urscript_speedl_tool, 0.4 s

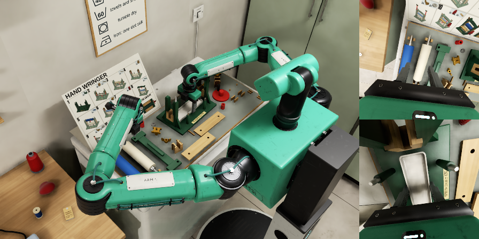R 64 1224 1214, 0 100 0, 76 0 -65, 55. L -189 1095 905, -11 99 10, 63 -1 77, 48. Camera 1267, 1 74 68, 100 -2 0

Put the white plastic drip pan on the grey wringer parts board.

speedl(in_tool([0.000, 0.002, -0.122, 0.00, 0.00, 0.00]), a=5) # right
rq_move(150) # right
speedl(in_tool([0.000, 0.000, 0.000, 0.00, 0.00, 0.00]), a=5) # left
rq_move(143) # left
